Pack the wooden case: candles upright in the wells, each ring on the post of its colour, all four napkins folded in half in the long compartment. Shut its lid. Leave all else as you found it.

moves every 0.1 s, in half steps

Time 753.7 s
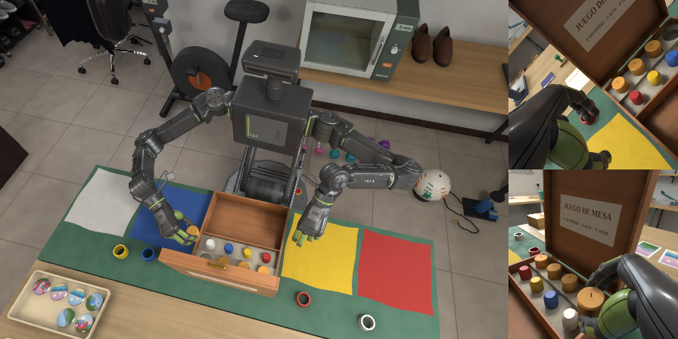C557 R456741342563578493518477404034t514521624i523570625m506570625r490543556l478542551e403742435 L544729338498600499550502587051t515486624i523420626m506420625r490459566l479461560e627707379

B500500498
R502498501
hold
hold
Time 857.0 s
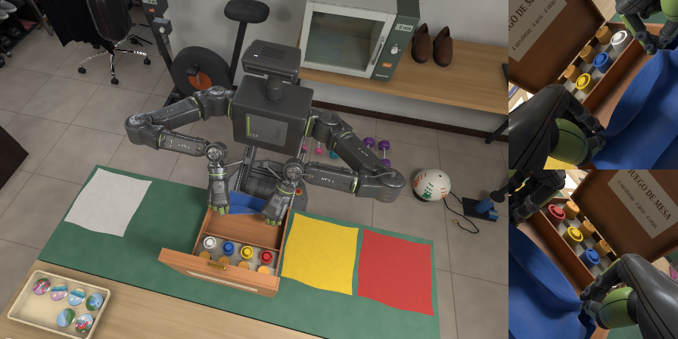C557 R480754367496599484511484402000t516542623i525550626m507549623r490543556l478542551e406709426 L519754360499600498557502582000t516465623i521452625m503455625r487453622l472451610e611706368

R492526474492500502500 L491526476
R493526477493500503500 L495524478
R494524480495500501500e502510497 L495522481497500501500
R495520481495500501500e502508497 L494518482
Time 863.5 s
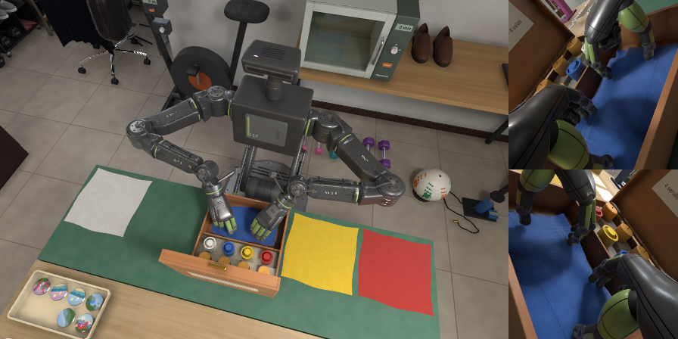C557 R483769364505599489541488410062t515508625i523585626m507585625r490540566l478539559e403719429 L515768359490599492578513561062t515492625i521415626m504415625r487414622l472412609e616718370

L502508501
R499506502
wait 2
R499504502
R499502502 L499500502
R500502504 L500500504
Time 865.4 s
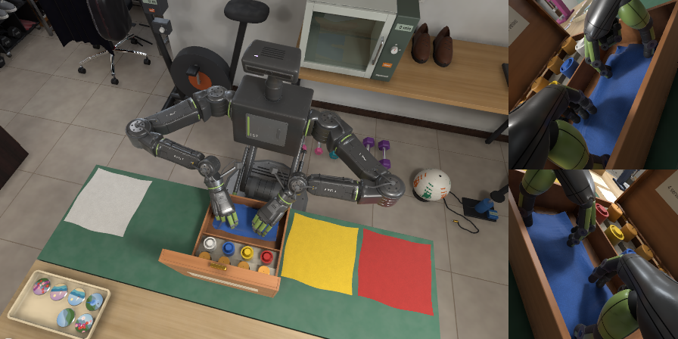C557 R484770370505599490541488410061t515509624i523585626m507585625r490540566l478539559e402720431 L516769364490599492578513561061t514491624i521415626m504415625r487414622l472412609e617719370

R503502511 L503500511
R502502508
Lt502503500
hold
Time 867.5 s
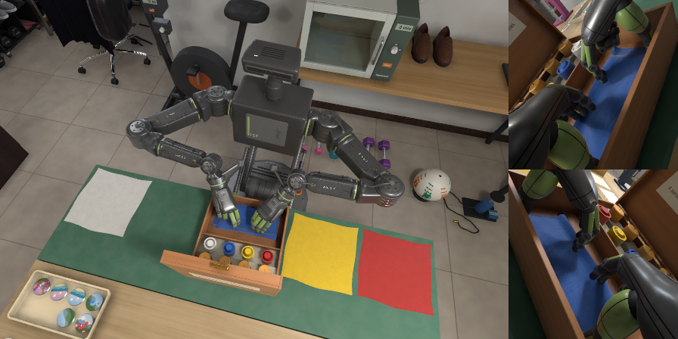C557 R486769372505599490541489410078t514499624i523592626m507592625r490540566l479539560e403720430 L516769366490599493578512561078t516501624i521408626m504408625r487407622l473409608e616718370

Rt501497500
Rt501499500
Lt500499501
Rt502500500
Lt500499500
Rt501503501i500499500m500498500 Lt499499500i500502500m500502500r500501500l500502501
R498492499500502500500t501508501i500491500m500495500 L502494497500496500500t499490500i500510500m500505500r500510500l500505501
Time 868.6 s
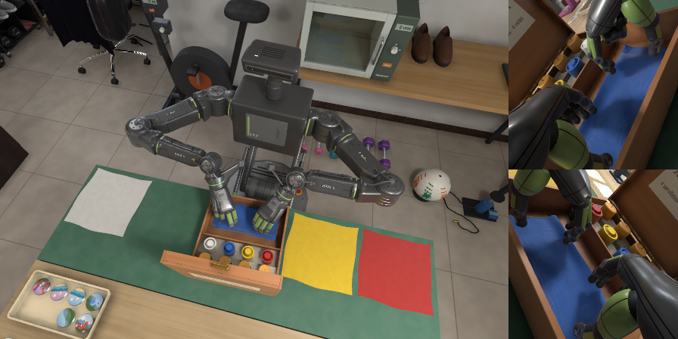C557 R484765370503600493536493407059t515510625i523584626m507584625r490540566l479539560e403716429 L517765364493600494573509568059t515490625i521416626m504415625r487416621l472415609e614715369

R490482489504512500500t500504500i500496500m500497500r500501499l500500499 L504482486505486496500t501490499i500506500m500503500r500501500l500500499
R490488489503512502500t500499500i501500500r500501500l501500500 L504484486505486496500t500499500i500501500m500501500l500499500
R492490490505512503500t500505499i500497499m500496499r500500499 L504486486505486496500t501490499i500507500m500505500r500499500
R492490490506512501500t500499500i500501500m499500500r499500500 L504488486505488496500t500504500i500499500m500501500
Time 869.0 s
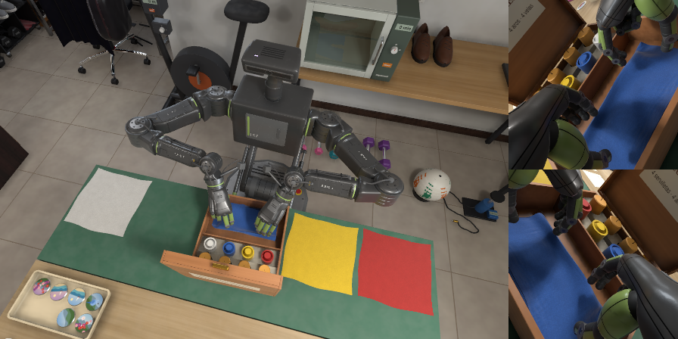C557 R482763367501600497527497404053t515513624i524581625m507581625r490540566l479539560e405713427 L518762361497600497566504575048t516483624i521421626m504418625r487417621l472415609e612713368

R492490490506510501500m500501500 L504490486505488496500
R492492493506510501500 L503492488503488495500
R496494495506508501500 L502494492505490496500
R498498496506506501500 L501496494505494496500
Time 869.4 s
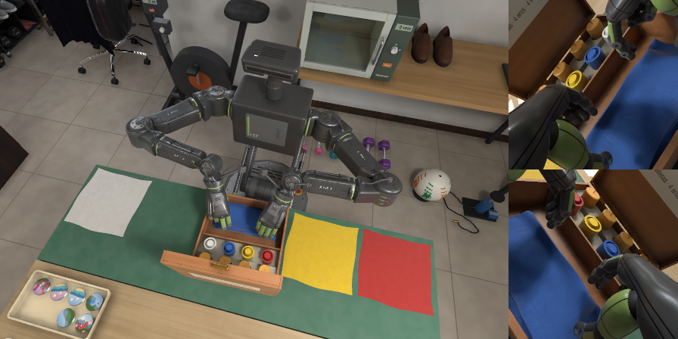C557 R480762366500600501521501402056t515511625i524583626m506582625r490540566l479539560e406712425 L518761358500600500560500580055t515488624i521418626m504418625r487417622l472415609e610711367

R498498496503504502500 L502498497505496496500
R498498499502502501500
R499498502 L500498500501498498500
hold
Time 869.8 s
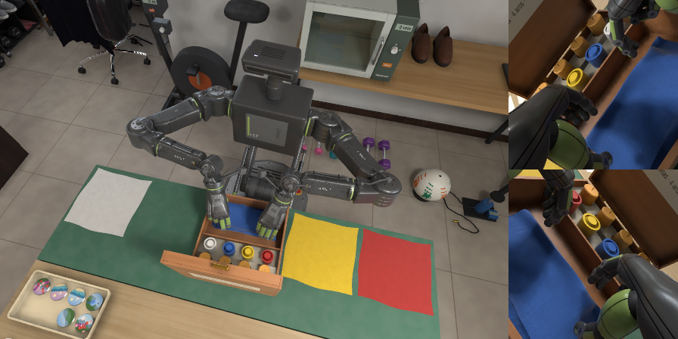C557 R480762365500600503520503402056t515511625i524583626m506582625r490540566l479539560e407711424 L519761357502600503558496581055t515488624i521418626m504418625r487417622l472415609e609710367

hold
R501478503 L501478503t500502500i500498500m500498500r500498500l500498500
R502458501 L503456502t500508500i500493500m500493500r500493500l500494499
R508446498500502500500e510464495 L512442496t500507500i500493500
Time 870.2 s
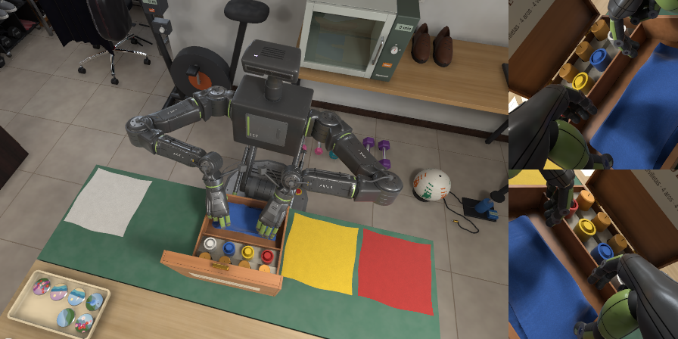C557 R480756365500600503519503402056t515511625i524583626m506582625r490540566l479539560e407709425 L519755357502600503558497581064t515493624i521414626m504413625r487413622l472411609e609708367

R520444494502504501500 L525444490
R545454483500506500500 L550456476e554486530
R567470475500508500500 L572472466
R578482472500508500500 L584482462
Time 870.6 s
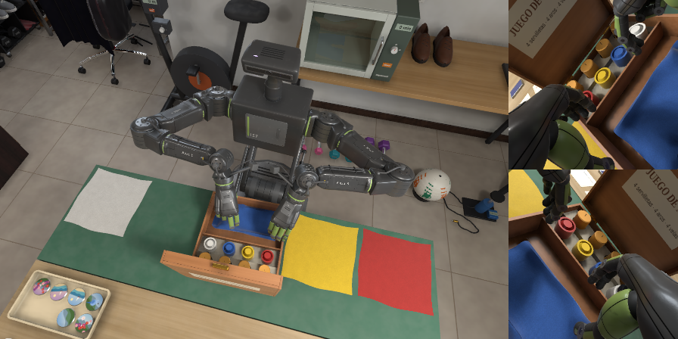C557 R491748361500600504515504401056t515511625i524583626m506582625r490540566l479539560e415702417 L531747351502600503558497581069t515495624i521411626m504411625r487410622l472409608e619706373

R581488474500506500500 L586484463
R582494477 L585490468
R582498480e574490451 L586496475
R581502482e577486458 L588500479
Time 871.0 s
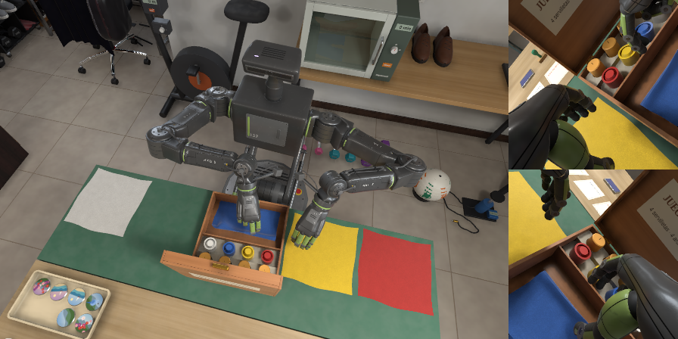C557 R509747356499600504513504401056t515511625i524583626m507582625r490540566l479539560e430700405 L550746344502600503558497581069t515495624i521411626m504411625r487410622l472409608e633710385

R583502483e577490462 L590500480
R583500483 L590500480
R581500482 L588500479
R581500482 L588500479
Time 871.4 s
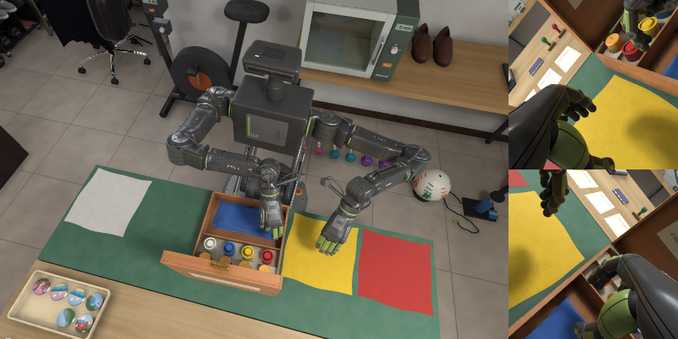C557 R527748351499600504513504401056t515511625i524583626m507582625r490540566l479539560e447699398 L570746339502600503558497581069t515495624i521411626m504411625r487410622l472409608e643714398

R581502482 L588500479500500500500
R580504481 L588502479
R571508483 L582506480
R551528489 L562524486
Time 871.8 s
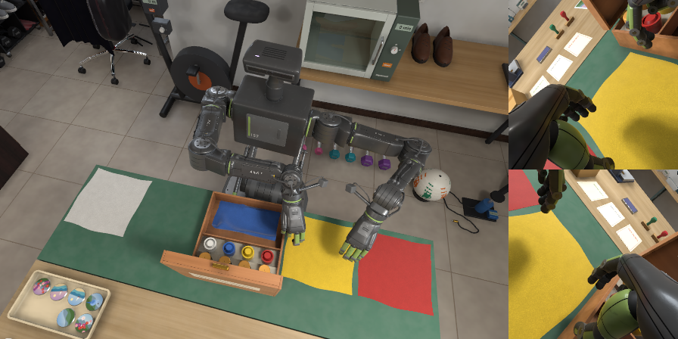C557 R544750347499600504513504401056t515511625i524583626m507582625r490540566l479539560e465700394 L588748335501600503558497581069t515495624i521411626m504411625r487410622l472409608e649717408

R529548494e535522493 L537544492
R514554497 L519554495
R505552499e511536493 L508554498
R504544500e507548492 L503546499
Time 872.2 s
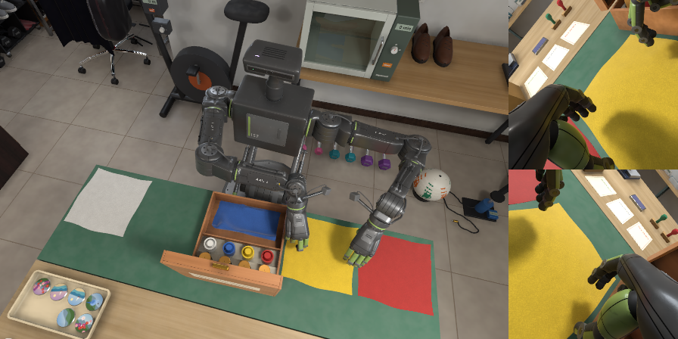C557 R547762347500600504513504401056t515511625i524583626m507582625r490540566l479539560e469706393 L592760334502600503558496581069t515495624i521411626m504411625r487410622l472409608e650718412

R503534502 L502536501
R502516501 L502518501
R499504502 L499504502
hold
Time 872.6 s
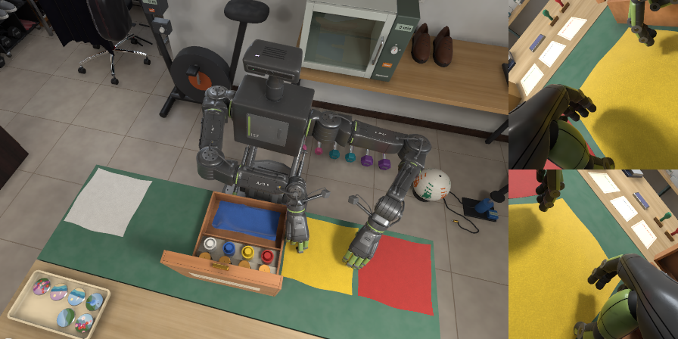C557 R548765346500600504513504401056t515511625i524583626m507582625r490540566l479539560e470711392 L593764333502600503558497581069t515495624i521411626m504411625r487410622l472409608e650718413

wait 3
R497496501
R496496502 L496496502
hold
L499496502
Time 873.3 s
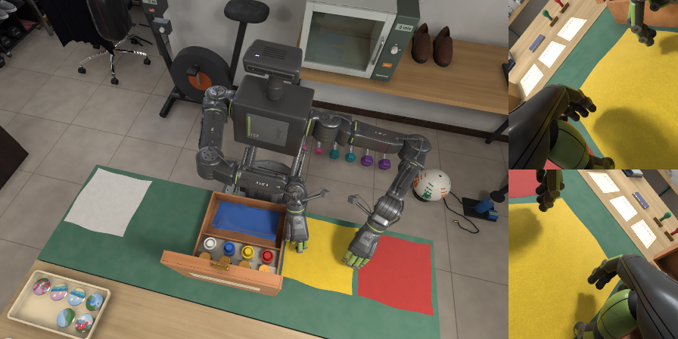C557 R547765347500600504513504401056t515511625i524583626m507582625r490540566l479539560e469711392 L592764334502600503558497581069t515495624i521411626m504411625r487410622l472409608e650718412

hold
hold
Ri500501500
Rt500494501i500507501m500504501r500500503l500499501
Rt500486500i499512501m499512501r500501525l501498514
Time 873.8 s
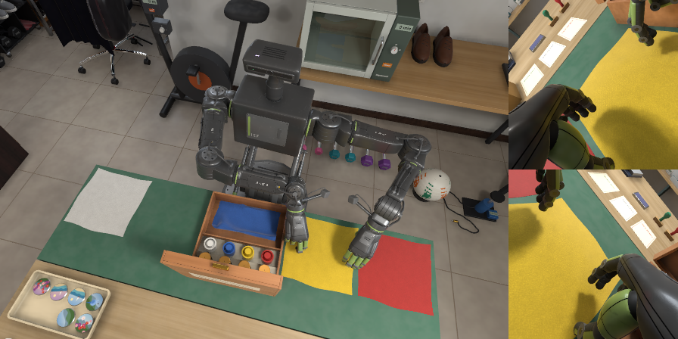C557 R547765347500600504513504401059t515510625i524585626m507583625r490540566l479539560e469711392 L593764334502600503558497581069t515495624i521411626m504411625r487410622l472409608e650718412

Rt500481499i498518499m498519501r498526550l499509537
Rt500483497i498516497m498519499r498561550l495541546
Rr498560529l491562529
Rt500495499r500535506l494551506
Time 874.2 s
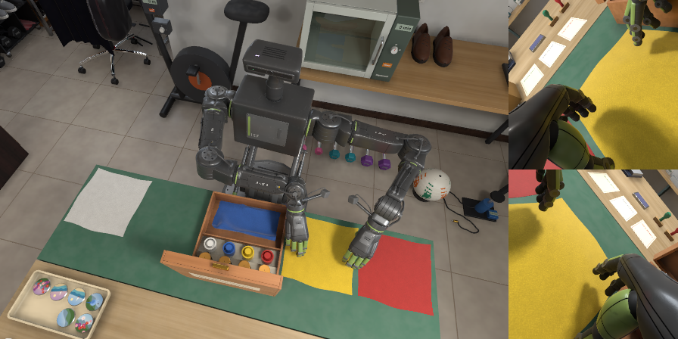C557 R547765347500600504513504401096t515490623i522605624m505605625r487591624l474575610e469711392 L593764334502600503558497581069t515495624i521411626m504411625r487410622l472409608e650718412

Rr500515498l499526495
Rr500508498l501509496
Rl500506497
hold
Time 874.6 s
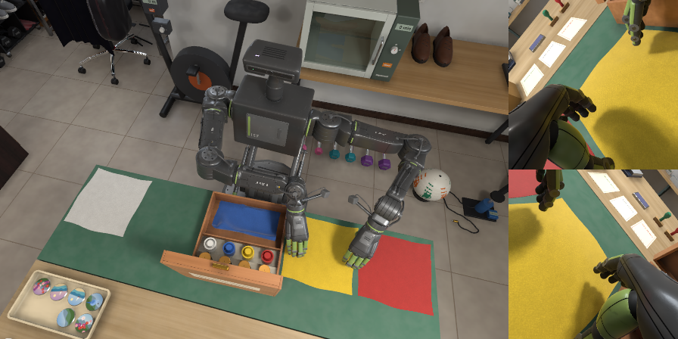C557 R547765347500600504513504401096t515488623i521606624m504606625r487606622l473601604e469711392 L593764334502600503558497581069t515495624i521411626m504411625r487410622l472409608e650718412

hold
hold
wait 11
R499504502t500514501i500485501m500490500r500490500l500493504 L496504502
R499510502t500517501i500483501m500487500r500487500l500491505 L496510502
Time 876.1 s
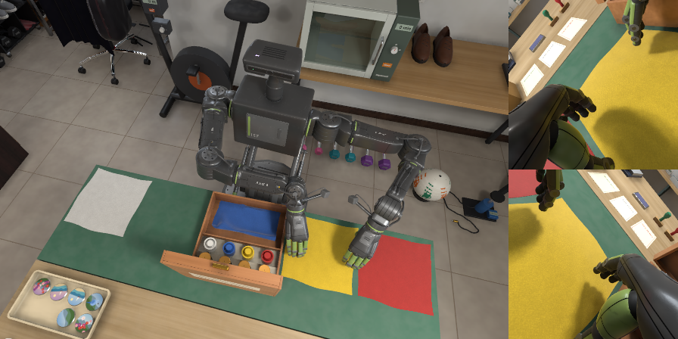C557 R547765347500600504513504401096t515491624i521602625m504604625r487604621l472603603e469711392 L592764334502600503558497581069t515495624i521411626m504411625r487410622l472409608e650718412

R499514502i500487501m500488500r500488500l501491504 L498512503
R497514501t500505500l501496502 L498512503
R496512502t500502500m500499500r500495500l500496502 L498514503
R496514502t500500501m500497500r500497500e503518499 L498514503
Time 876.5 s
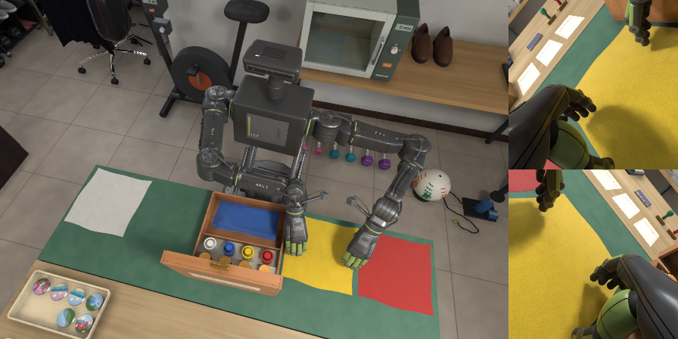C557 R547769346500600504513504401072t515504624i521589626m504592625r487592621l472594607e469713392 L592767334502600503558497581069t515495624i521411626m504411625r487410622l472409608e650719413

R498514503l500497501e503528499 L498512503e501504503
R499512502e504528498 L498512503e501498503
R500506500e503516499 L497508501
R497512501t500500499 L499510502
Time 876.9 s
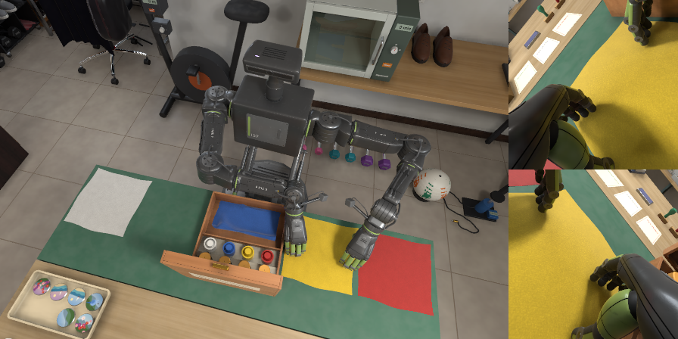C557 R547772346500600504513504401070t515504625i521589626m505590625r487590621l472591608e469718392 L592771334502600503558497581069t515495624i521411626m504411625r487410622l472409608e650719413

R499506502 L499506502
R498506503 L499504502
Rm499500501 L499502502
hold
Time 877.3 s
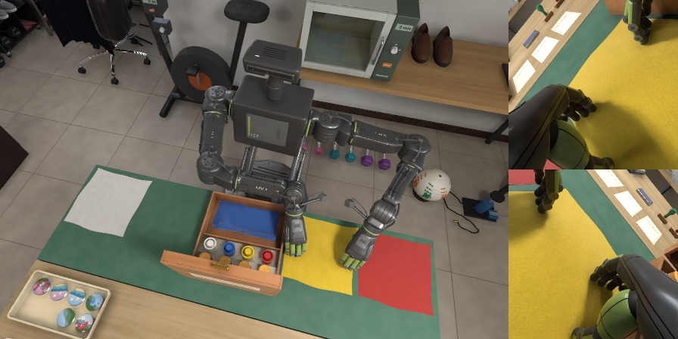C557 R547772346500600503513503401070t515504624i521589626m504590625r487590621l472591608e469719392 L592772334502600503558497581069t515495624i521411626m504411625r487410622l472409608e650719413

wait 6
L499502502
R498502503
R499502506 L500502504
R499502509 L500502507
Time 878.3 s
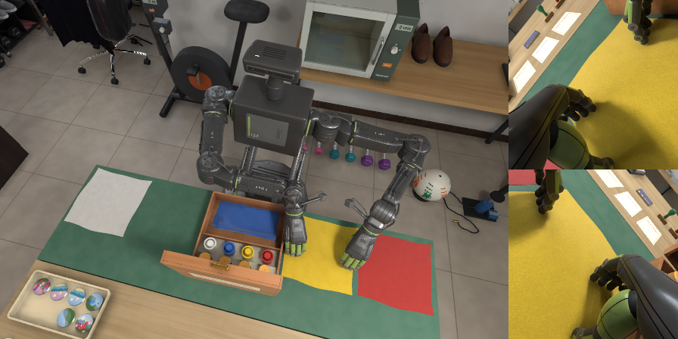C557 R547772347500600503513503401071t515504624i521589626m504591625r487590621l472591608e469719392 L592772334502600502558497581070t515495624i521411626m504410625r487410622l472409608e651719413

R500502512m500498501 L500502512m500500501
R501504514 L501502514
R502504515m500495500 L501502514m501503501
R502504515 L501502514
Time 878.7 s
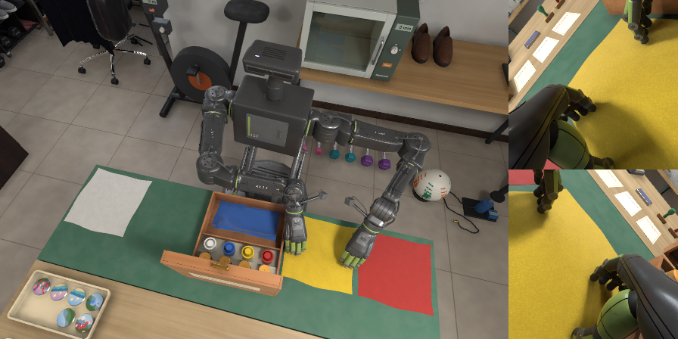C557 R547772348500600502513502401073t515504624i521589626m503594626r487590621l472591608e469719392 L592772336502600502558498581072t515496624i521411626m503407626r487410622l472409608e651719415

R502504515m501492500 L502504515m501506500
R502504515m501492500 L502504515m501507500
R503502518m501491500 L502502515m501508500
R503502518m501491500 L502502515
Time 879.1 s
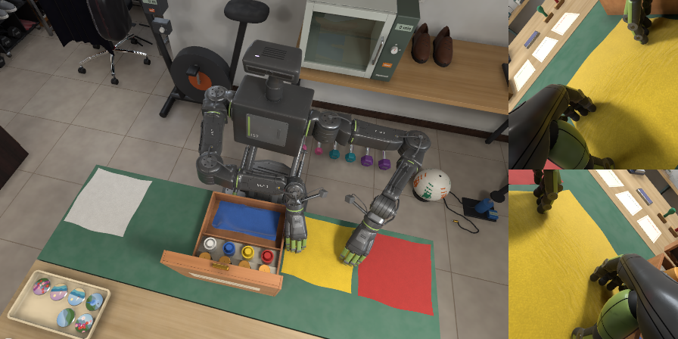C557 R548772351500600503513503401071t515504624i521589626m504591625r487590621l472591608e469719392 L593772338501600502558498581071t515496624i521411626m504408625r487410622l472409608e652719417

R502502515 L502502515m501507500
R502502515 L503502514m501507500
R502502515 L503502514
R502504515 L502502515
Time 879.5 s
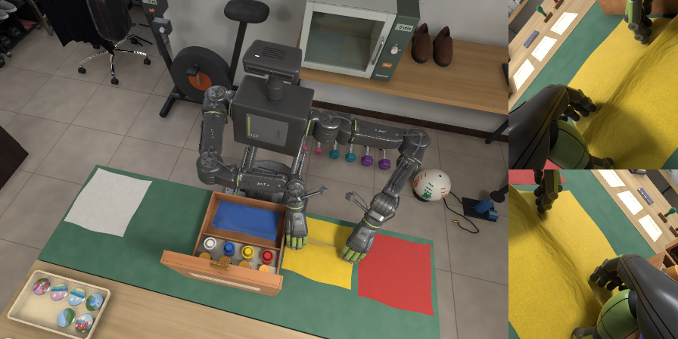C557 R548772353500600503513503401070t515504624i521589626m504589625r487590621l472591608e469719392 L594772341502600502558498581070t515496624i521411626m505411625r487410622l472409608e652719420

R502504515 L501502514
R502502515 L502502513
Lm499505499
Le501508505
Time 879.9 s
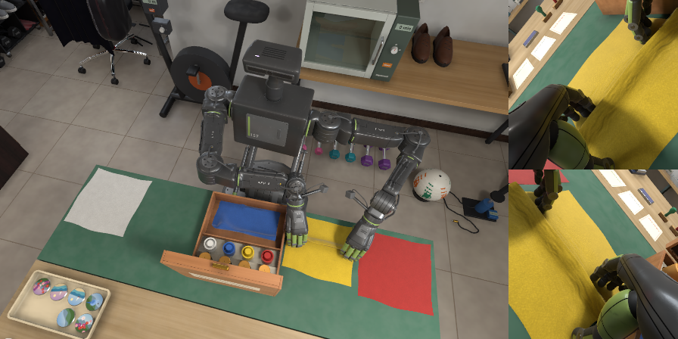C557 R549772355500600503513503401070t515504624i521589626m504588625r487590621l472591608e469719392 L594772342502600502558498581069t515496624i521411626m505412625r487410622l472409608e653719421

Rm501496499 L500502504
Lm500501500
Lm500496501
R500502504m500498500 Li500502500m500495501
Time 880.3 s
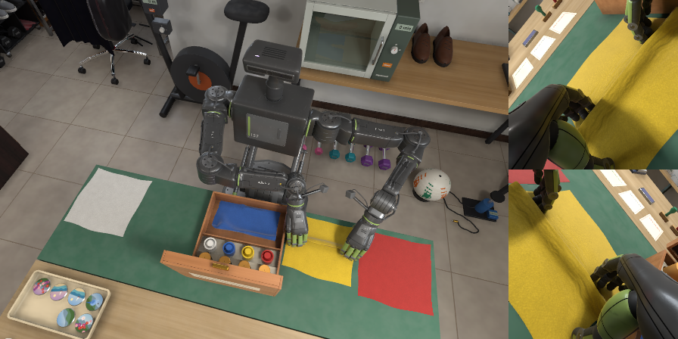C557 R549772355500600503513503401068t515504624i521590626m505585625r487590621l472591608e469719392 L594772343502600502558497581068t515496624i521409625m504415625r487410622l472409608e653719422

Rm499503501
Ri500499500m499504501 L498498499m500494501
Rm499505501 L497494498i500502500
R497502501 L495492492m500494500
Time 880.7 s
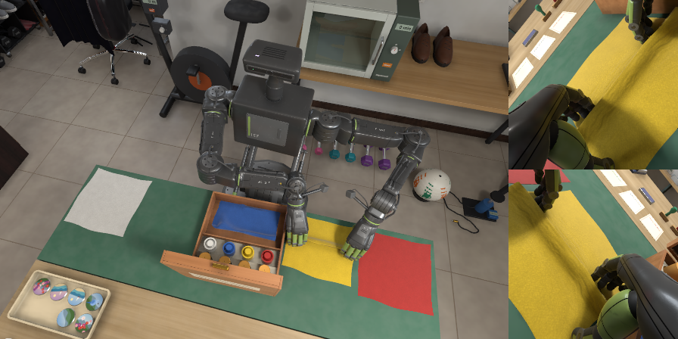C557 R549772356500600503513503401069t515504624i521590625m504586625r487590621l472591608e469719392 L594772343502600503558497581070t515496624i521411625m504411626r487410622l472409608e653719421

Ri500499500m500505501 L494492487i501500500
Rm500506501 L493496484i500499500m500501500
Rm500507501 L493500484m500502500
L496504488
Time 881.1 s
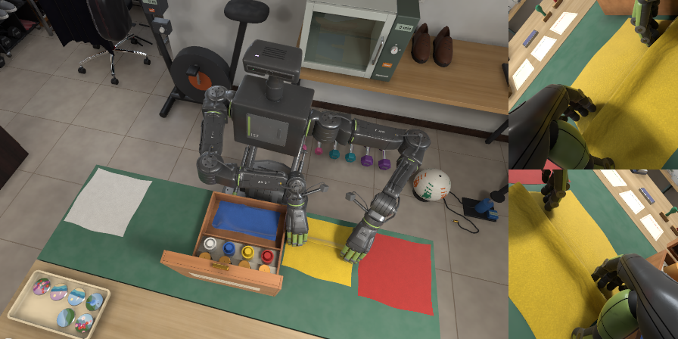C557 R549772356500600503513503401069t515504624i521589625m504586625r487590621l472591608e469719392 L593771340502600503558497581070t515496624i521411625m504410625r487410622l472409608e652719418

Rm500508501 L497506493
L499506497
Rm500509501
L500504504
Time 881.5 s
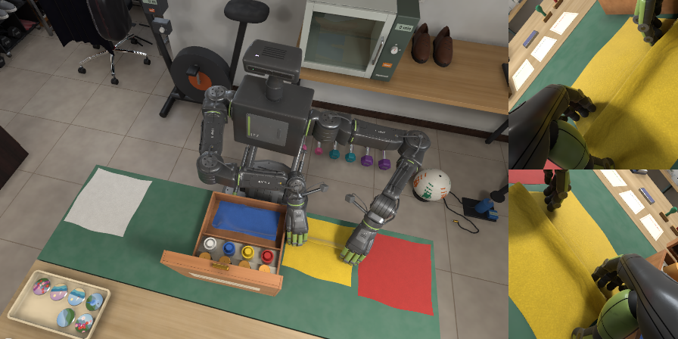C557 R549772356500600503513503401069t515504624i521589625m504588625r487590621l472591608e469719392 L593772339502600502558497581070t515496624i521411625m504411625r487410622l472409608e652719417

Rm500508500 L502504508
L503502511
Rm500508500 L502502513
L501504514m500503501
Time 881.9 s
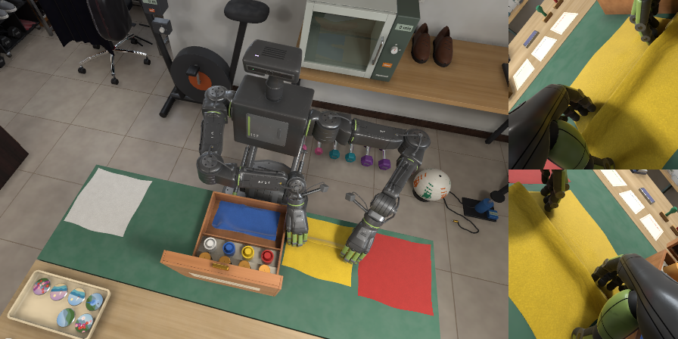C557 R549772356500600503513503401070t515504624i521589625m504590625r487590621l472591608e469719392 L594772340502600502558498581072t515496624i521410625m504408625r487410622l472409608e652719419

L501504514
L502504513m501505501
Rm500506501 L502504513m501507500
Rm500505501 Lm502508500
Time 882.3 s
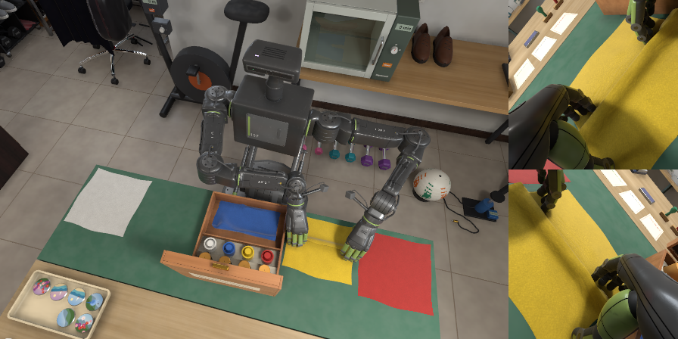C557 R549772356500600503513503401071t515504624i521589625m504591625r487590621l472591608e469719392 L594772342501600501558498581072t515496624i521410625m503406626r487410622l472409608e653719421

Lm501509500
Lm501508500
hold
Rm499504501 Lm501507500
hold
R497502501 L500504504
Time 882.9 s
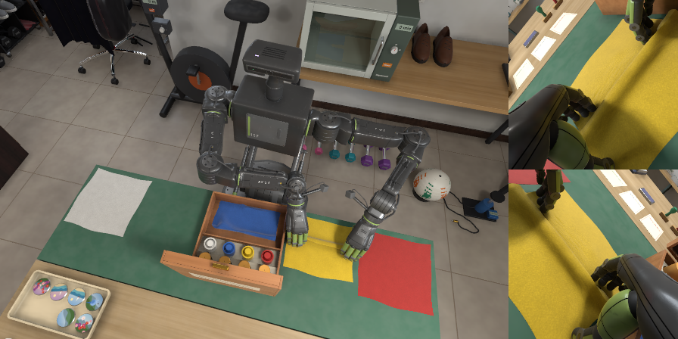C557 R549772356500600503513503401071t515504624i521589625m504590625r487590621l472591608e469719392 L594772342501600502558498581070t515496624i521410625m505411625r487410622l472409608e653719421

R498502503m500504501 L502502508m500505500e500506507
R499502506e504496498 L502502513e502506513
R501502510m500503501 L502502515e502504513
R500502512m500501501 L503502514e502502513
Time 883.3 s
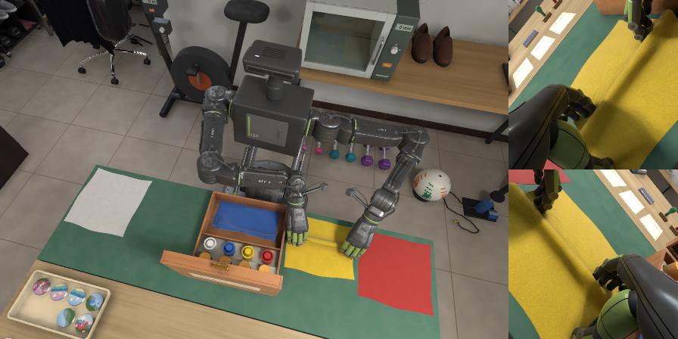C557 R549772357500600503513503401073t515504624i521589625m503594626r487590621l472591608e469718392 L595772344502600502558498581069t515496624i521410625m504413625r487410622l472409608e653720423

R502504513m501499501 L502502513m500502500
R502504513m501496500 L501502514
R503504514m502494500 L502502515
R503504514m502492500 L503504514m500502500
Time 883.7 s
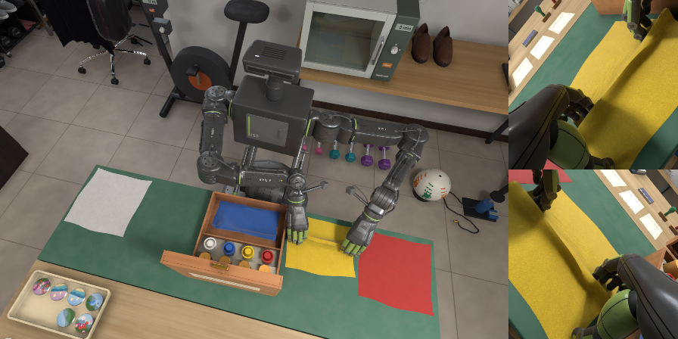C557 R550772359500600503512503401074t515504624i521589625m503596626r487590621l472591608e469718392 L595772347502600502558498581070t515496624i521410625m504412625r487410622l472409608e654720426

R502502515m502491500 L503504514m500502500
R503502514m501490500 L502502513
Rm501490500 L501502510
Rm500491500
